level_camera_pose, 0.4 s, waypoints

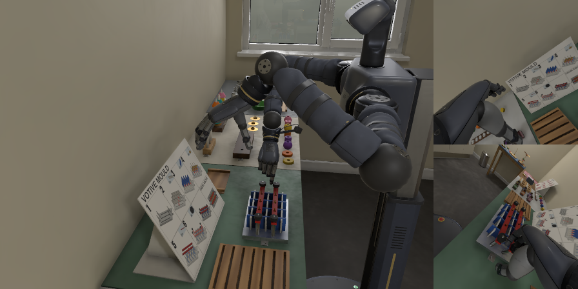R 207 719 1282, 0 100 0, -18 0 -98, 26, tips 15 19 124, 14 77 125, 6 44 74, -10 40 66, -22 39 59. L 18 386 861, 0 100 0, 98 0 -17, 96, tips 15 12 123, 21 -106 124, 4 -106 125, -13 -107 122, -28 -104 102. Base. Camera 813, 0 41 91, 100 1 0
R552680571500600500482500402026t500500500i500500500m500500500r500500500l500500500 L505597465500600500598500483096t500500500i500500500m500500500r500500500l500500500 B500500500

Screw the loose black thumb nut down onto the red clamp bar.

R552680563500600500482500402021t500503499i501494500m500500499
